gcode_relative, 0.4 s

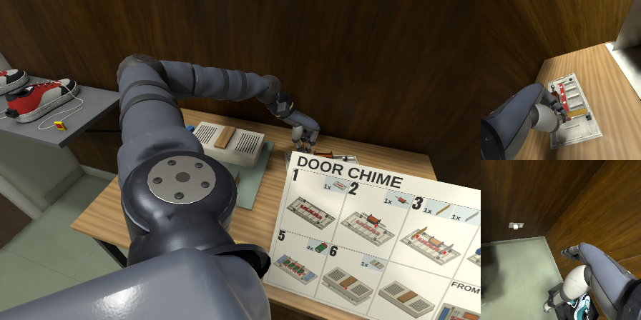R 631 -226 1121, 0 0 -100, 100 0 0, 96, tips 15 -12 123, 21 106 124, 4 106 125, -13 107 122, -28 104 102. L 446 484 852, -2 -27 -96, -96 28 -6, 0, tips 15 -40 123, 17 -50 125, 6 -45 63, -10 -43 56, -22 -41 51. Head 69 45. Camera 80 76 1331, 25 66 -71, 93 -36 0

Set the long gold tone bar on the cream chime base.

T1 G91 G1 X-0.2 Y-0.7 Z0.3
T2 G91 G1 X0.7 Y-0.2 Z-3.7 A0.2 B-0.1 C0.0 S0.0
T2 M100 (thumb) 1.2 -0.5 -0.5
